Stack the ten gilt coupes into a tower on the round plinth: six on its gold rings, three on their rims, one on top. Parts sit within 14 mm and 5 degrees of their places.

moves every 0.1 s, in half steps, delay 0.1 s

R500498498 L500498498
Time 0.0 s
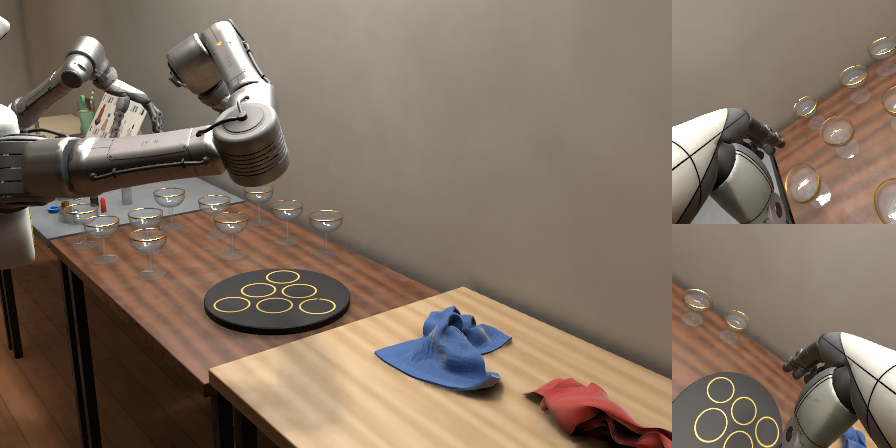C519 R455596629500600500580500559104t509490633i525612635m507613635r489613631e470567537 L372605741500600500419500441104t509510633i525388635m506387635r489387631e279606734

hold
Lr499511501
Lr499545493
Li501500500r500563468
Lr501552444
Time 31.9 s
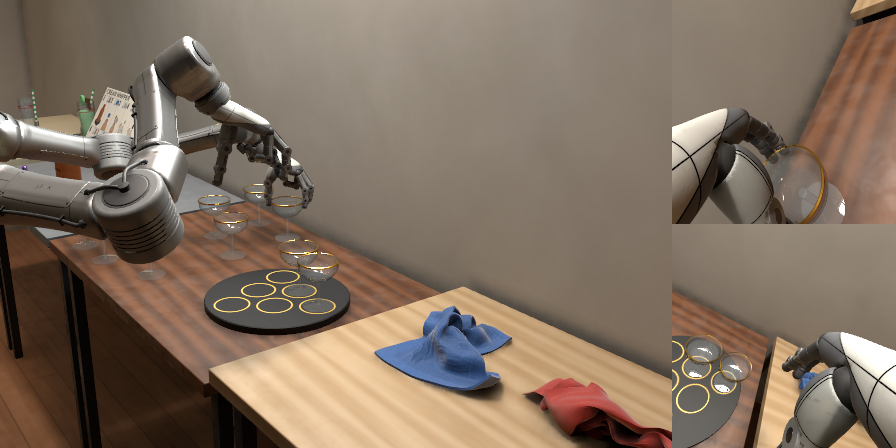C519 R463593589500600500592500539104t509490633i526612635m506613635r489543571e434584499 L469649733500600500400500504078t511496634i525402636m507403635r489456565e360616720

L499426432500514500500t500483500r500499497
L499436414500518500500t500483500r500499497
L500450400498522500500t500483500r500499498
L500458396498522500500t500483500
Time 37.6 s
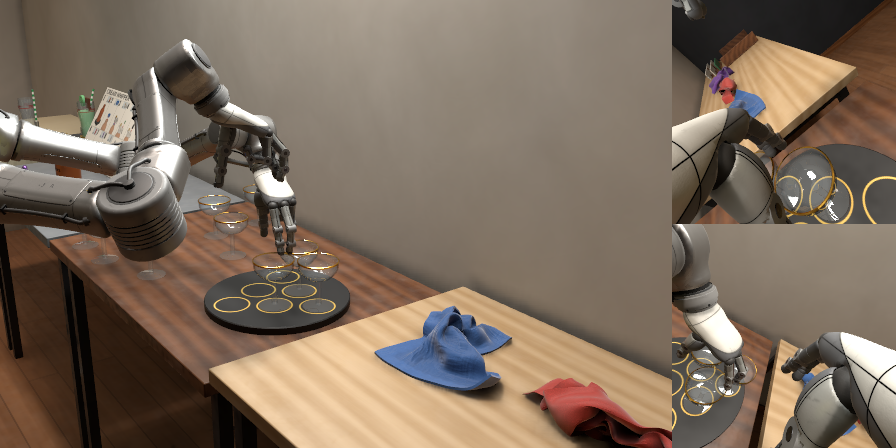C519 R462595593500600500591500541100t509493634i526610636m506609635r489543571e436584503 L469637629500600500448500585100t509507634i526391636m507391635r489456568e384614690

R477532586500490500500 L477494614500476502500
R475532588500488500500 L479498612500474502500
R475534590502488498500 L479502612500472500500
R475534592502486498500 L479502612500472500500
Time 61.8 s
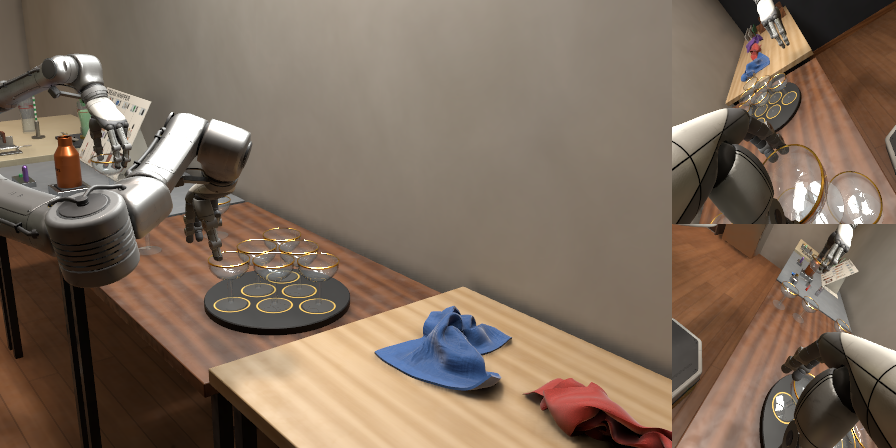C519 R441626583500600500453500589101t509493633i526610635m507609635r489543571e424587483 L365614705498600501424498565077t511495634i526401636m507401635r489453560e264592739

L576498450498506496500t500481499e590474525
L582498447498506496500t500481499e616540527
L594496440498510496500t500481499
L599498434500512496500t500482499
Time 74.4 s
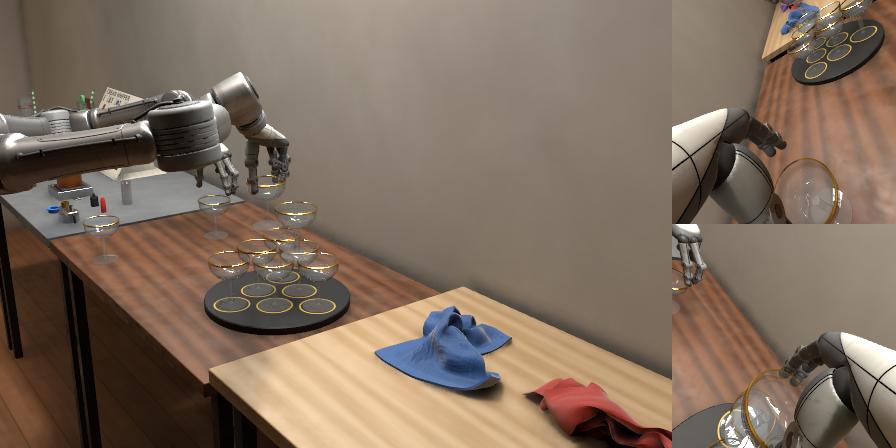C519 R466615653500600500553500585078t511505634i526599635m507599635r489547560e443565543 L419643745500600500416500554101t509507634i525391636m506391635r489456571e315604743

R526508478500502498500t500518500
Rt500518500
Rt500518500
Rt500518500
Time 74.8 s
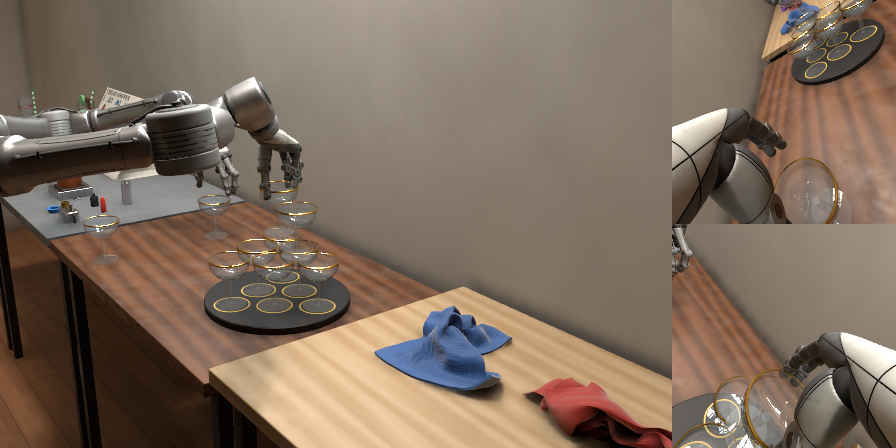C519 R471616649500600500554500584078t511505634i526599635m507599635r489547560e443566539 L419643745500600500416500553101t509507634i525391636m506391635r489456571e315605743

Rt500518500
R498508496t500518500
R498518494t500518500
R498522494t500518499
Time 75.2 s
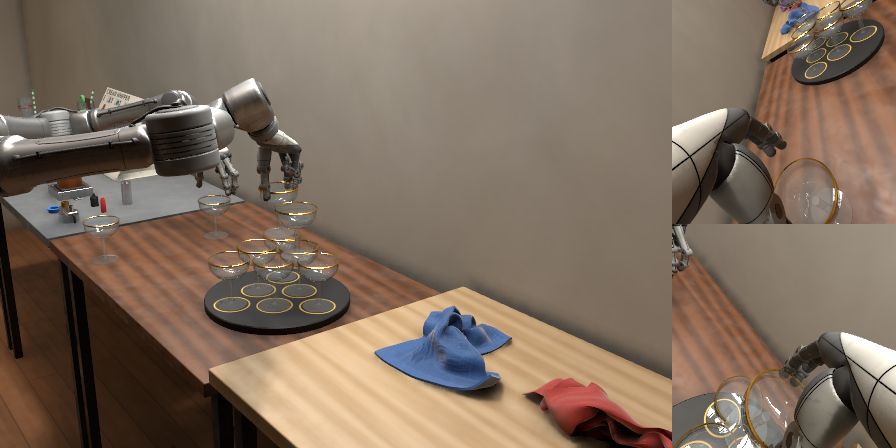C519 R471618649501600500554500584078t511505634i526599635m507599635r489547560e443566539 L419643745500600500416500554101t509507634i525391636m506391635r489456571e315605743

R498520496t500518499
R498514498t500518500
R498510498t500514500i499493501m500493500
Rt500505500i500497500m500497500
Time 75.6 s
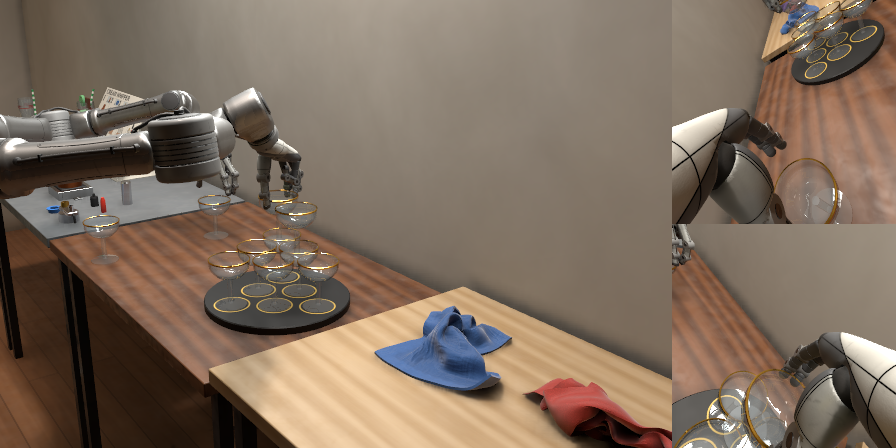C519 R471622649501600500554500584078t511505634i526599635m507599635r489547560e443569538 L419643745500600500416500554101t509507634i525391636m506391635r489456571e315605743

R498502496t500499500i500501500m500501500
hold
R498498496i500501500m500501500
R498494496t500500501i500501500m500501500
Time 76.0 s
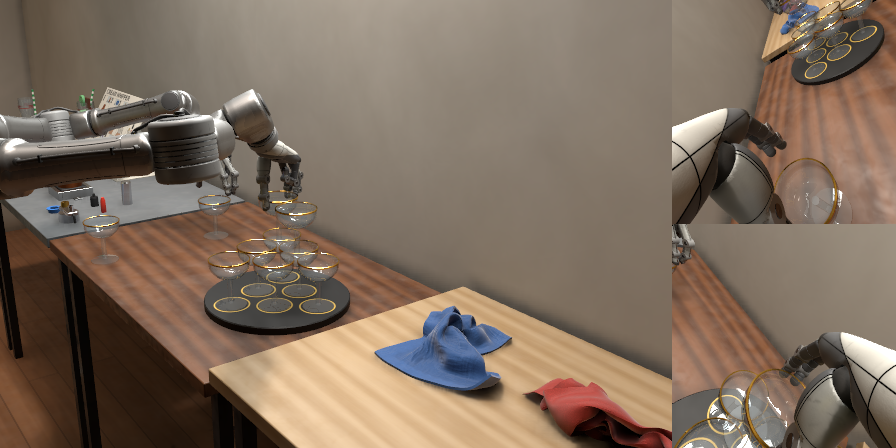C519 R471622649501600500554500584082t511502634i526600635m507600635r489547560e444570538 L419643745500600500416500553101t509507634i525391636m506391635r489456571e315605743

R498486496t500498500i500503500m500503500
R500470496t499493500i500506500m500506500r500499503
R496456498t499491499i500508500m500508500r500499505
R478454506500494500500t499493500r500499506
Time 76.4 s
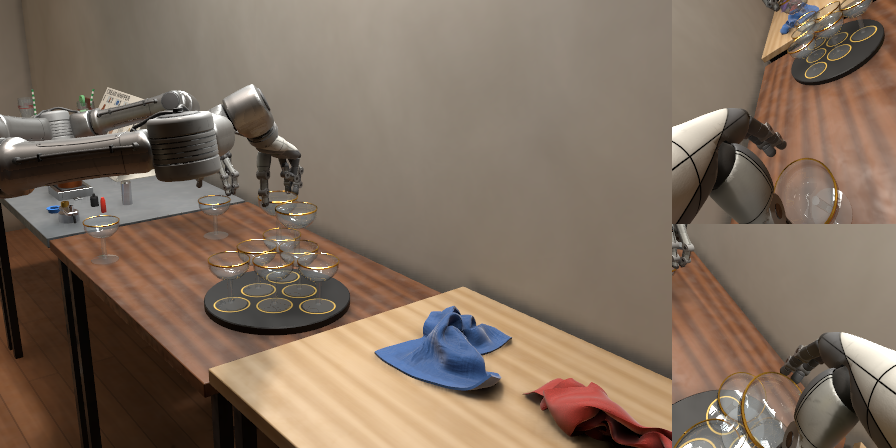C519 R471619648501600500554500584092t510498634i526606635m507605635r489546562e443568538 L419643745500600500416500554101t509507634i525391636m506391635r489456571e315605743

R455460516500490500500r500499506
R428480528500484502500i499500500r500499505
R409498537500480502500r500498504e499492532
R397512542500476500500e501504536
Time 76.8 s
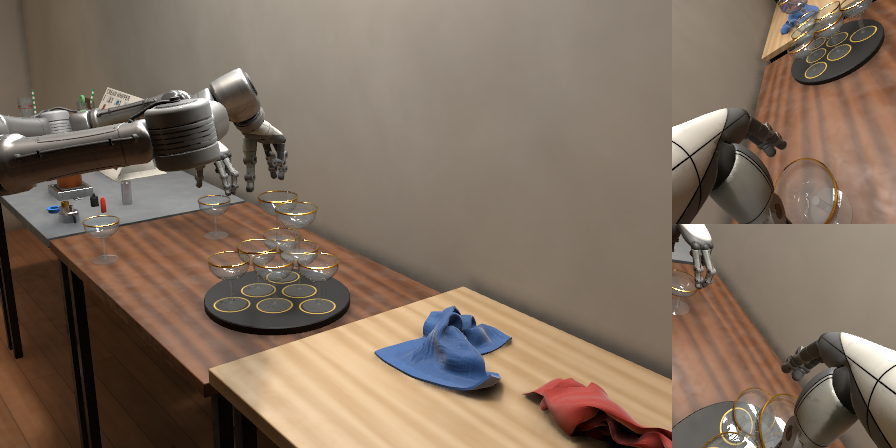C519 R460613653500600500546500589101t509493634i526610635m507610635r489545569e443564540 L419643745500600500416500554101t509507634i525391636m506391635r489456571e315605743

R395518542500474500500e501512542
R397524540500474500500e500516548
R397528540500472502500e498518552
R397526542502472502500e498520550
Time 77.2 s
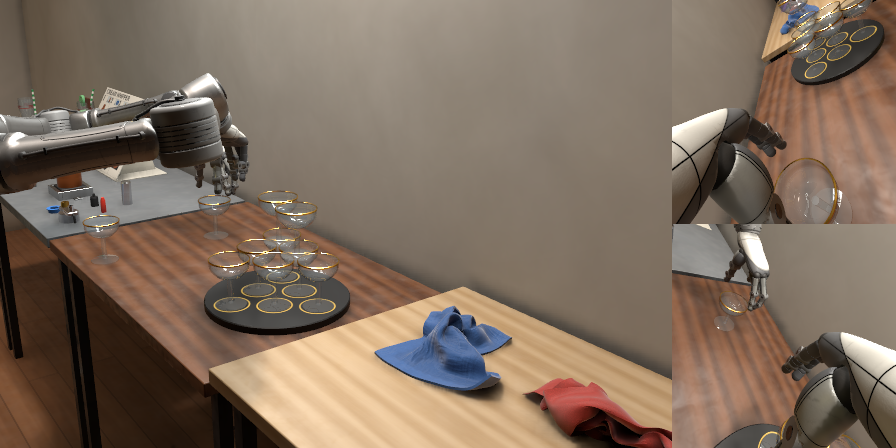C519 R439617663501600499529500596101t509493634i525609635m507610635r489543571e443565548 L419643745500600500416500554101t509507634i525391636m506391635r489456571e315605743

R397526540502472502500
R397528540500470500500
R397528540500470500500
R397526542500470500500
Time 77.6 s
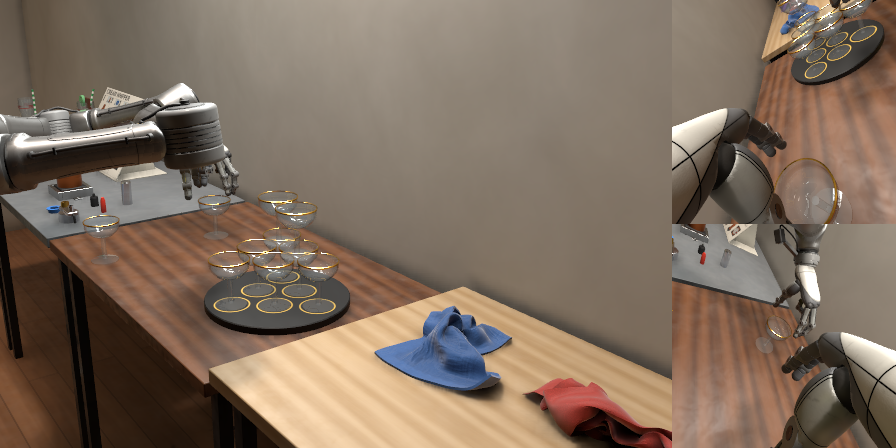C519 R418623672501600499508500600101t509493634i525609635m507610635r489543571e442569560 L419643745500600500416500554101t509507634i525391636m506391635r489456571e315604743

R397526540500470502500
R397526540502470502500
R397526540502470502500
R399526540500472500500e470516575
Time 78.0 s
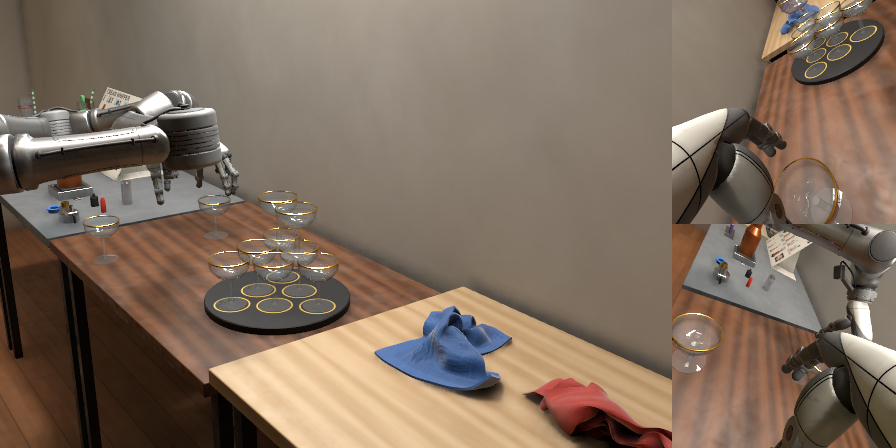C519 R396629681500600500487500599101t509493634i525609635m507610635r489543571e439573574 L419643745500600500416500553101t509507634i525391636m506391635r489456571e315604743

R397526540500472500500e464512577
R397528542502474500500e462516573
R397528540502476502500 Le506500500
R403528540502478502500
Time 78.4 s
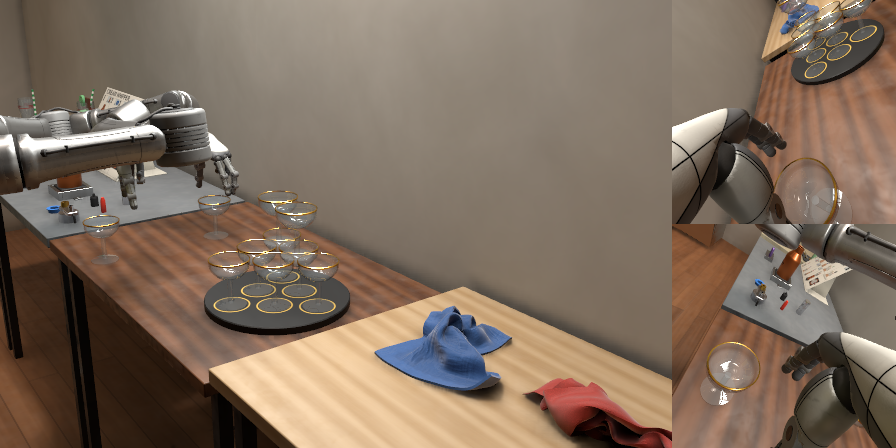C519 R375635691500600500468501595101t509493634i525609635m507610635r489543571e431576590 L419643745500600500416500553101t509507634i525391636m506391635r489456571e315605743

R407528538502478500500
R424532528502482500500
R447526518502488500500
R475516508
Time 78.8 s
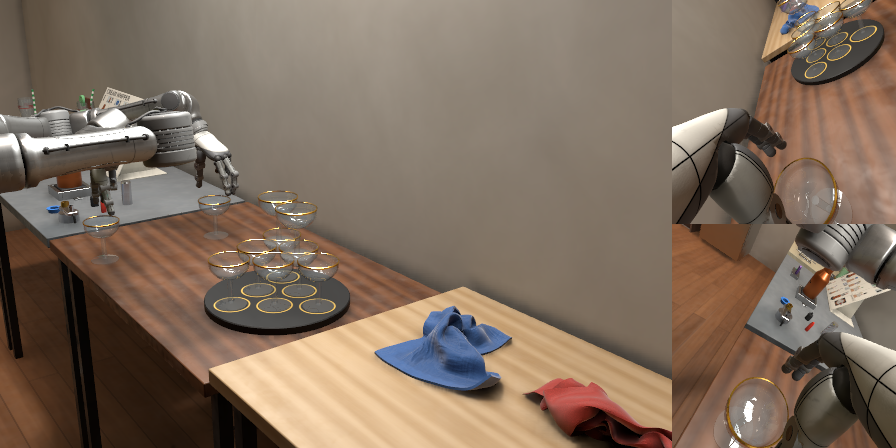C519 R358642698500600500455501589101t509493634i525609635m507610635r489543571e422580604 L419643745500600500416500554101t509507634i525391636m506391635r489456571e315604743

R490506501
hold
R500498496500500500500
hold
hold
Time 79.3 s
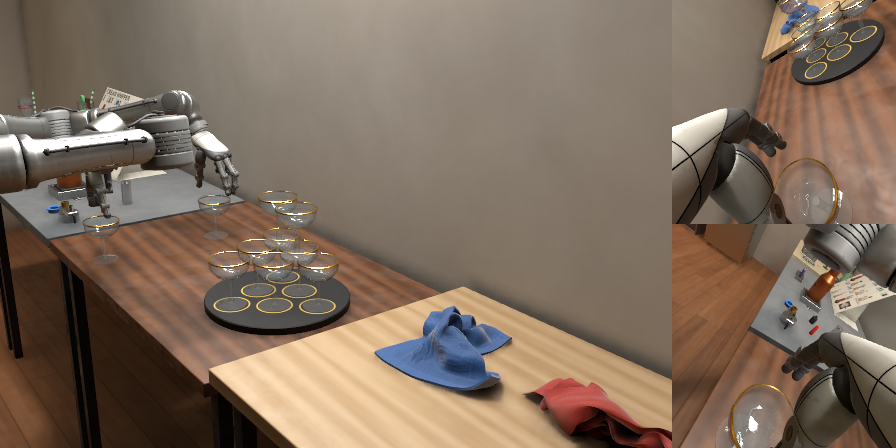C519 R356643699500600500453500588101t509493634i525609635m507610635r489543571e420582606 L419643745500600500416500554101t509507634i525391636m506391635r489456571e315604743

R500512498
R500526496
R500538496
R500538496t500501500i500498500m500498500
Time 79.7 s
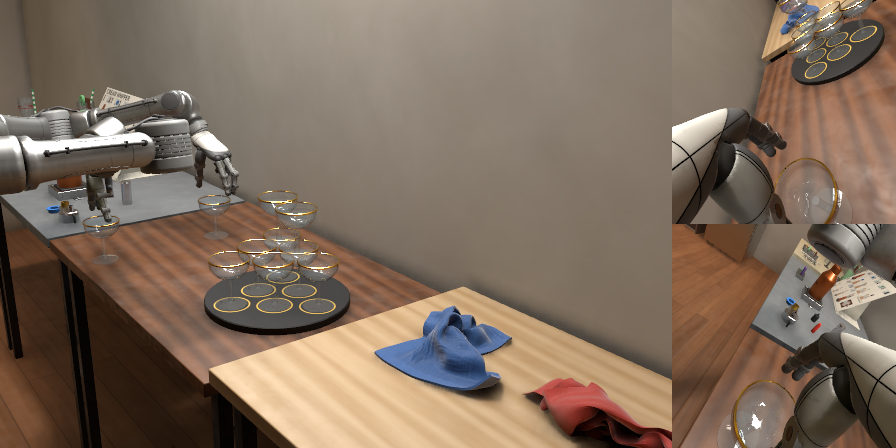C519 R356647699500600500453500588101t509493634i525609635m507610635r489543571e420584606 L419643745500600500416500553101t509507634i525391636m506391635r489456571e315604743

R498530498t501504500i500494500m500495500
R498518498t501507500i500491500m500491500
R500506498t501509500i500490500m500490500
R500500496t502510500i500490500m500489500
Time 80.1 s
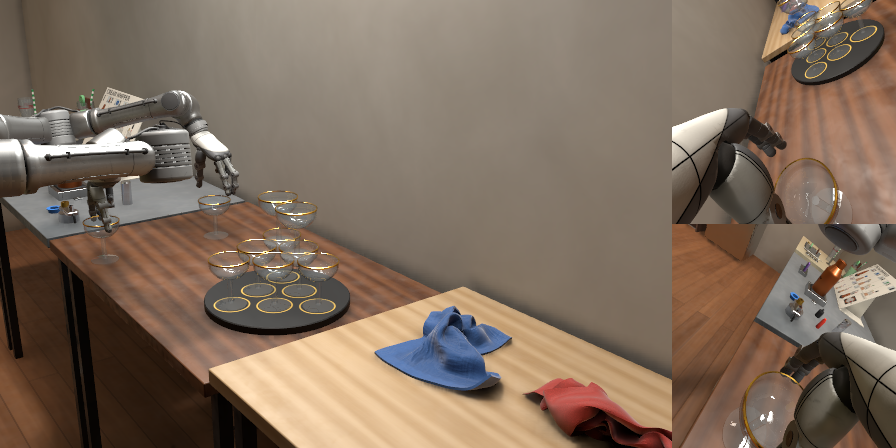C519 R356653699500600500453500588087t510499634i525601635m507602635r489543571e420589606 L419643745500600500416500553101t509507634i525391636m506391635r489456571e315604743

Rt500497500i500495500m500495500
Rt500502500i500499500m500499500
Rt500512501i500497501m500498500r500500498
Rt501520501i500494501m500495500r500500497
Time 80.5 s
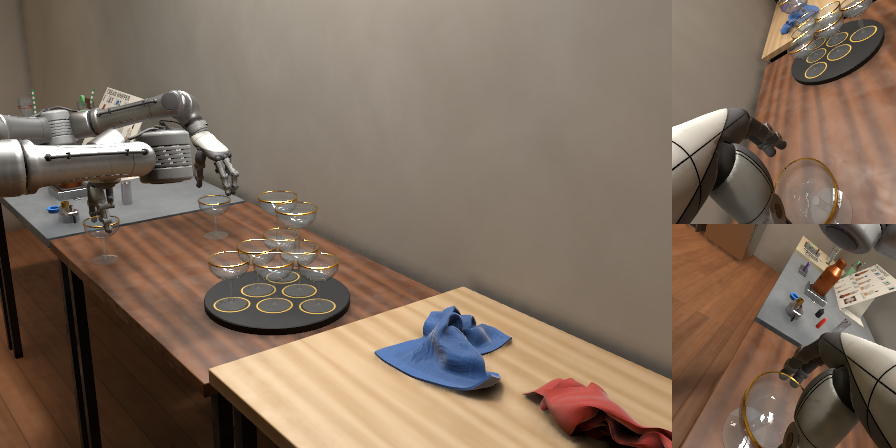C519 R356653699500600500453500589082t510499634i525597635m507597635r489543571e420589606 L419643745500600500416500553101t509507634i525391636m506391635r489456571e315604743

Rt501519500i499491500m500492499r500500497
R500496498t500517500i499490500m500491499r500500497
R500482498t500517500r500500497
R502464496t500517500r500500497
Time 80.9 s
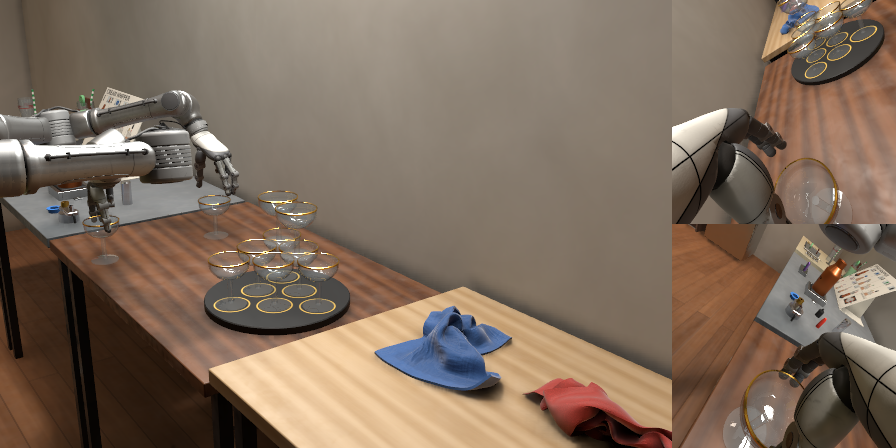C519 R356653699500600500453500588079t511503634i526598635m507598635r489543567e420589606 L419643745500600500416500554101t509507634i525391636m506391635r489456571e315604743

R509438489t500517500r500501497
R522418480t500517500r500501497
R545414466t500517500r500501497
R564426453t500517500
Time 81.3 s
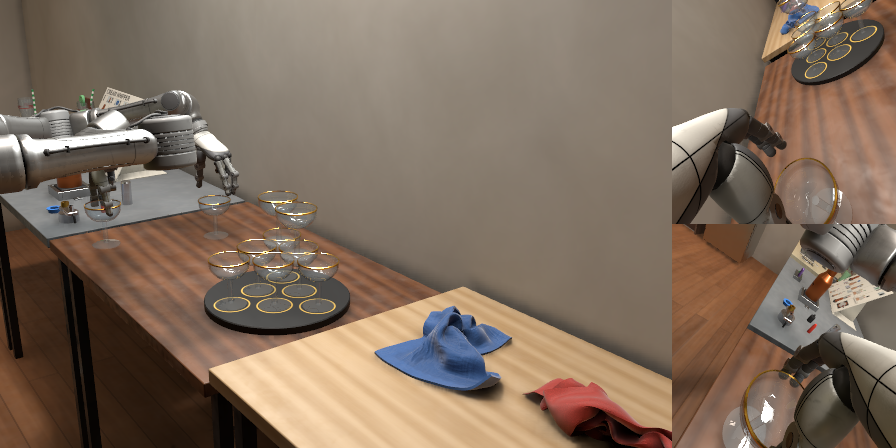C519 R360639697500600500453500589079t511503634i526598635m507598635r489544563e422581604 L419643745500600500416500554101t509507634i525391636m506391635r489456571e315604743

R582446441t500517500r500501498e548460428
R591464435t500517500e550472418
R595476434t500517500r500502499e547480412
R595478434t500517500e541486412
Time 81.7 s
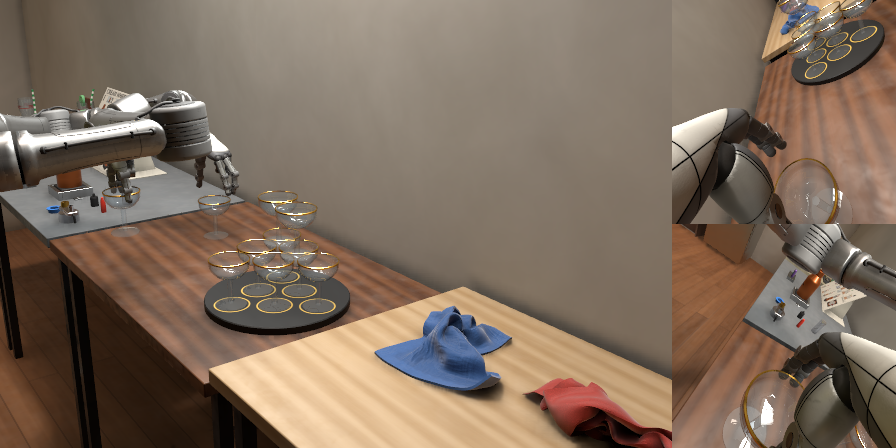C519 R377630685500600501454499589079t511503634i526598635m507598635r489545561e432573589 L419643745500600500416500554101t509507634i525391636m506391635r489456571e315604743

R595478434t500517500e535486413
R595480432t500517500e529488415
R595480432t500517500e525490414
R595478432t500517500e520492418
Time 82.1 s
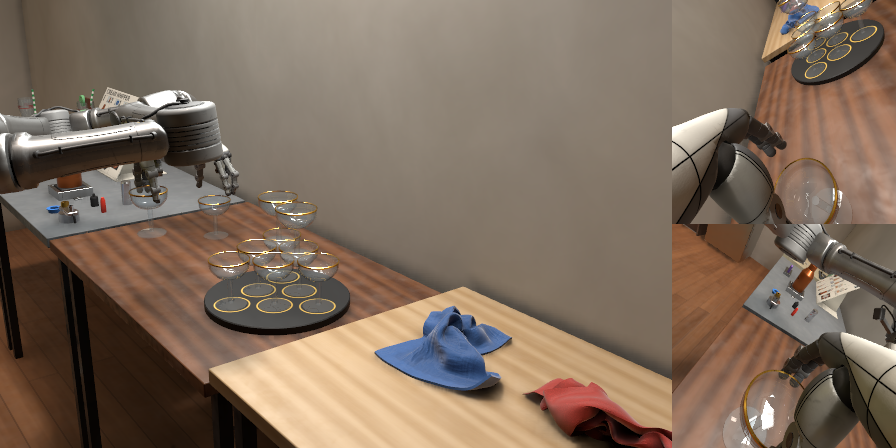C519 R396626672500600501453499589079t511503634i526598635m507598635r489547560e440570570 L419643745500600500416500554101t509507634i525391636m506391635r489456571e315604743

R595478432t500517500e516498420
R595478434t500517500e512500423
R595480432t500517500e508502427
R595480434t500517500e505502433
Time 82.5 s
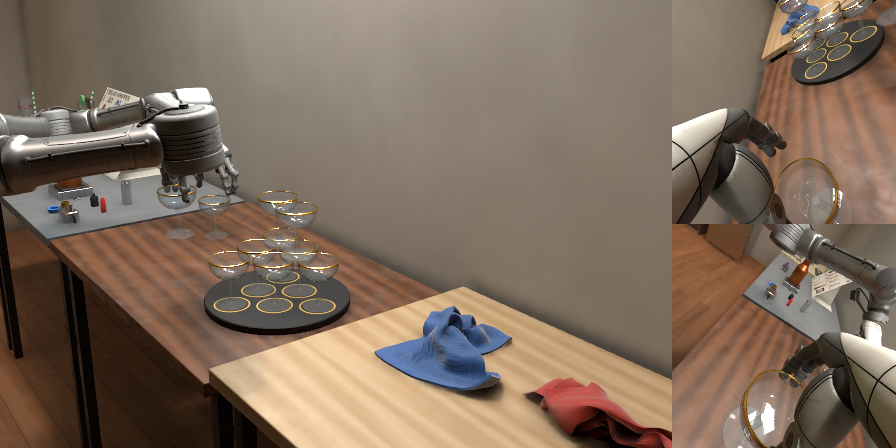C519 R416621659500600501453499588079t511503634i526598635m507598635r489547560e443569552 L419643745500600500416500554101t509507634i525391636m506391635r489456571e315604743

R597480434t500517500e501498440
R595478434t500517500
R595478432t500517500
R593480432t500517500
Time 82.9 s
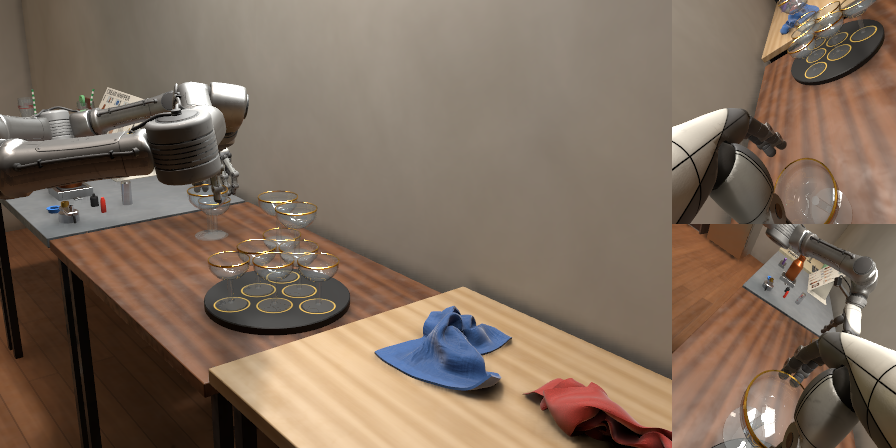C519 R435617645500600501453499588079t511503634i526598635m507598635r489547560e443568538 L419643745500600500416500554101t509507634i525391636m506391635r489456571e315604743

R593482434t500517500
R587488439t500517500e498504474
R568500452t500517500e499504484
R545508466t500517500
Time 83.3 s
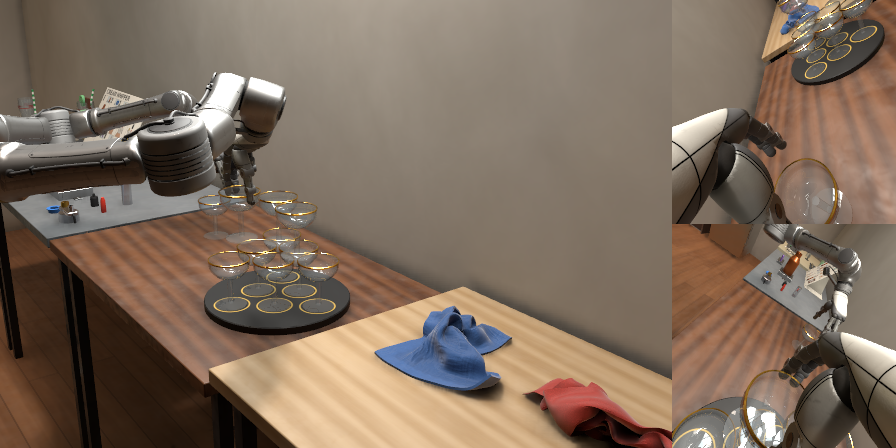C519 R454615632500600501453500588079t511503634i526598635m507598635r489547560e443570528 L419643745500600500416500554101t509507634i525391636m506391635r489456571e315604743

R521510482t500517500
R507502491t500517500
Rt500517500
R498496498t500517500
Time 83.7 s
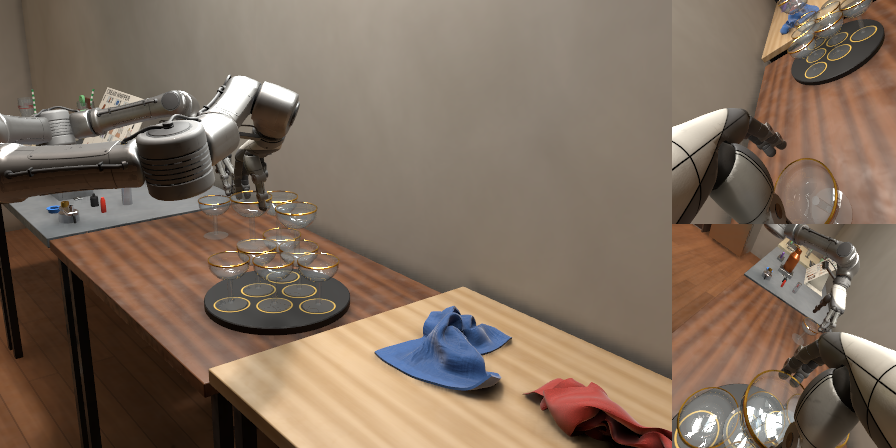C519 R459616629500600500453500588079t511503634i526598635m507598635r489547560e442571526 L419643745500600500416500553101t509507634i525391636m506391635r489456571e315604743

Rt500517500
Rt500517500
R498504498t500517500 L500504496
R498514498t500517500 L500518496
R498522498500500502500t500517500 L500532496
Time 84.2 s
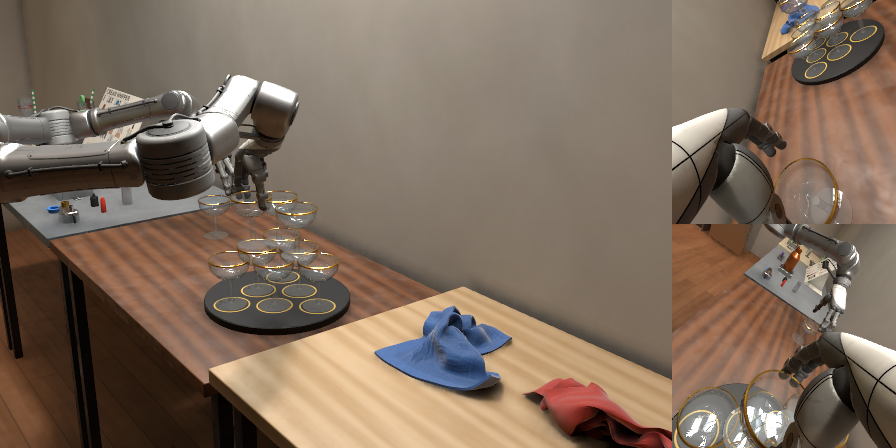C519 R459617629500600500453500588079t511503634i526598635m507598635r489547560e442571526 L419643745500600500416500554101t509507634i525391636m506391635r489456571e315604743

R498522498t500517500 L500538498
R498518498t500517500 L498534498t501497500i500503500m500504500
R498510496t500517500 L498524498t501493500i500507500m500507500
R498506496t500508501i499495501m500496500 L498512496t501491500i500509500m500510500
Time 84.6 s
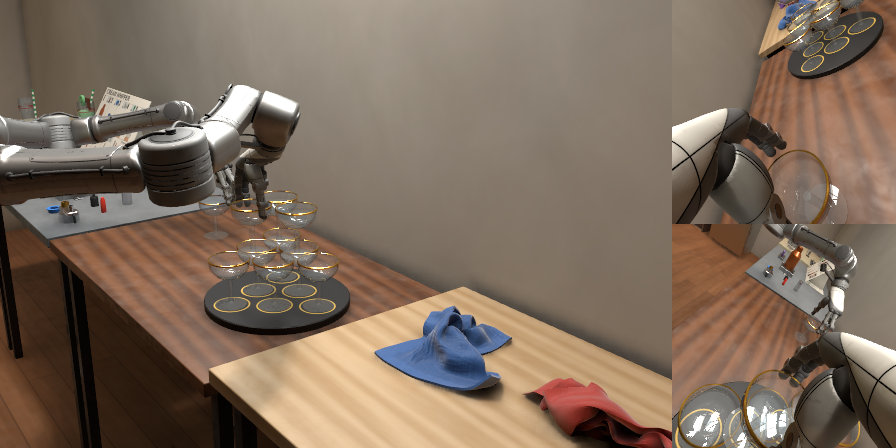C519 R458621629499600500453500588079t511503634i526598635m507598635r489547560e443574527 L419651745500600500415500553099t509506634i525392636m506392635r489456571e315608742

Rt500499500i500499500m500499500 Lt502490500i500510500m500511500
Ri500501500m500501500 Lt502490500i500510500m500506500
Lt500499500i500499500m501500500
R500496496t500501500i500501500m500501500 Lt500493501i500501500m500503500r500500499
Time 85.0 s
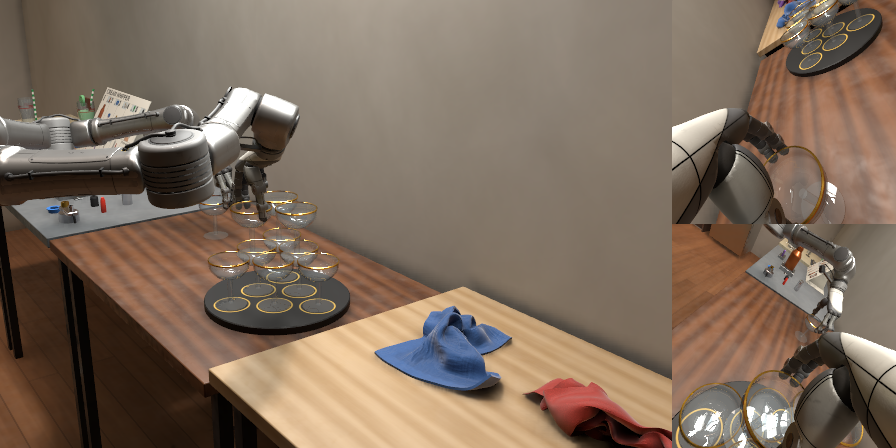C519 R458622629499600500453500588082t510500634i526598636m507598635r489547560e443574526 L419653745500600500416500554080t511498634i526402636m506402635r489456571e314609742

R500490496t500499500i500502500m500502500 Lt500486501i499504501m500506500r500500497
R500478496t499496500i500505500m500505500 Lt501481500i499508500m500509499
R500462496t499492500i500509500m500510500r500498505 Lt500483500r500500497
R491456485i500508500 L498488498t500483499i500509500m500510499r500500497
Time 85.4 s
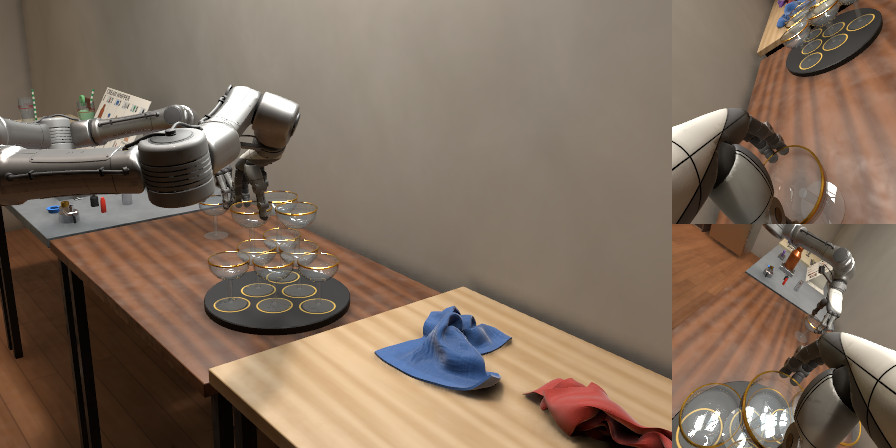C519 R459621629499600500453500588087t510499634i526602636m507601635r489547560e443573526 L419653745500600500416500553078t511496634i525401636m507402635r489456568e314609742

R479462466r500499506e491478469 L498474498t500483500r500500497
R467470444r500499506e488480451 L500450494t500483500r500500497
R460474431t500501500r500499505e483482437 L501424490t500483500r500499497
R456480423500500500500e478486429 L507402483t500483500r500499497
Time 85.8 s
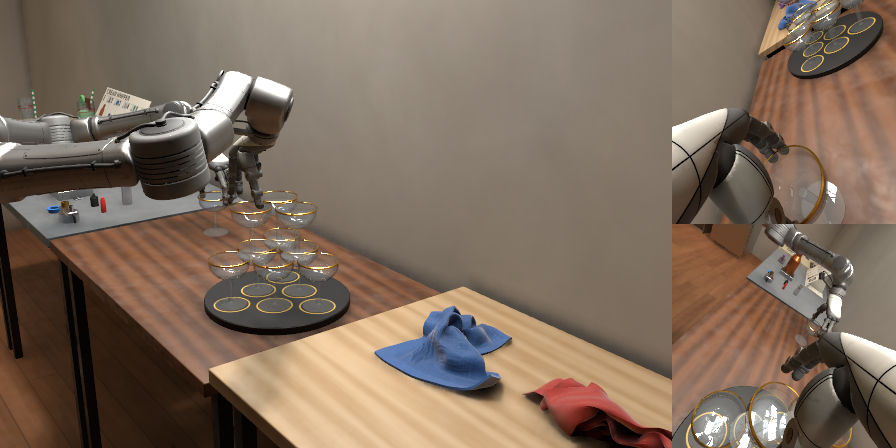C519 R455613623500600500453500589101t509492634i526610636m507610635r489545568e441569520 L419648745500600500416500553078t511496634i526402635m507402635r489456565e314607742

R453482419r500499502e472482424 L510394475t500483500
R453486419 L515394465t500483500r500499498
R453486419 L518398454t500483500
R454488421 L525408442t500483500r500499499
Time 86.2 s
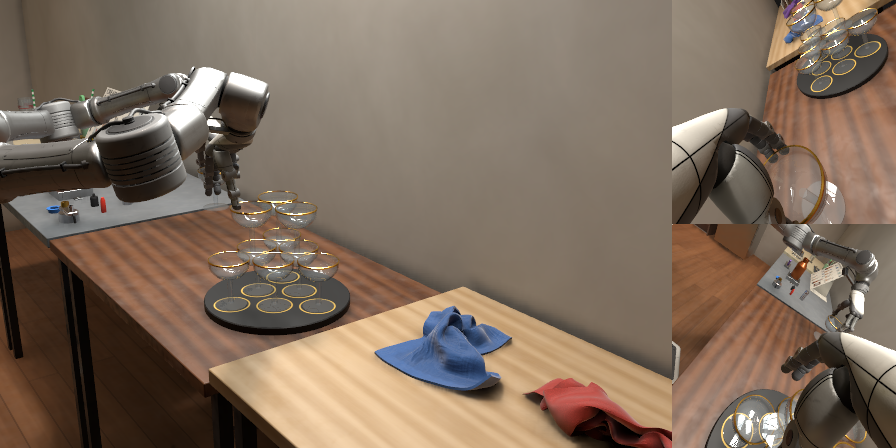C519 R446609608501600500454500589100t509493634i526610636m507610635r489543571e435565503 L421628741501600500416500553078t511496634i526402635m507402635r489455561e318598744

R454490421 L533418431t500483500i499508501
R454494423 L538430421t500483500
R458494427 L539442413t500483500
R463498439 L541454406t500483500
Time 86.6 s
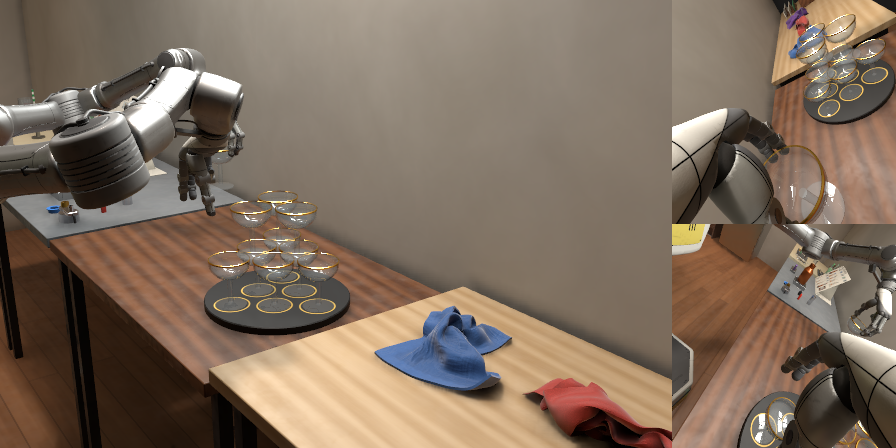C519 R436607592501600500454500589100t509493634i526610636m507610635r489543571e425562488 L428611727500600500415500553078t511496634i526402636m507402635r489454561e327592742

R472504452 L543462404t500483500
R482506471 L544464402t500483500
R491504487 L544466402t500483500e568486473
L545466404t500483500e572480468
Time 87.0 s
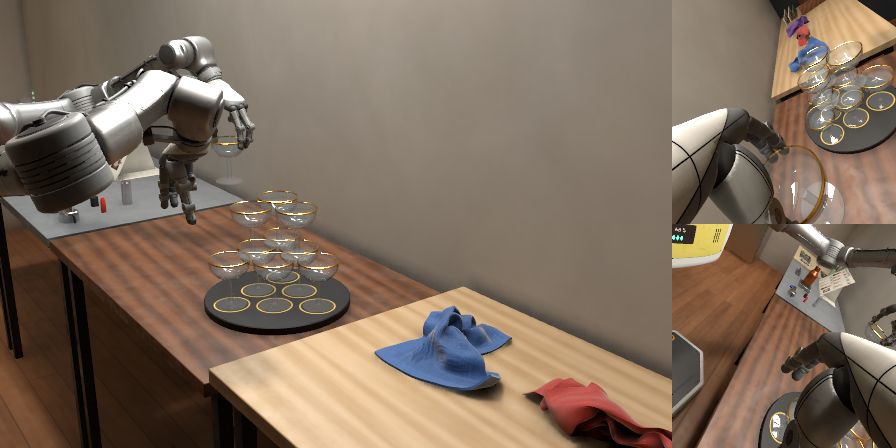C519 R430608582500600500454500589100t509493634i526610636m507610635r489543571e417560479 L437603707500600500416500554078t511496634i526402636m507402635r489454561e340590738

L543468404t501483500
L543468404t501483500
L542466402t501483500
L542466402t501483500
